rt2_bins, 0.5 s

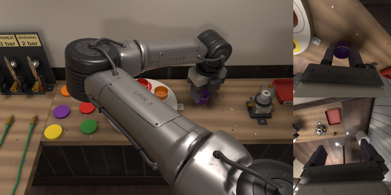R 459 -139 309, 0 0 -100, 0 -100 0, 94. L 479 195 31, 0 1 -100, 37 -93 -1, 42. Base. Camera -66 379 637, 66 -2 -75, -4 -100 -1

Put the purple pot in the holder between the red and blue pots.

0 128 128 128 128 128 128 0 128 135 151 128 128 139 146 128 128 128
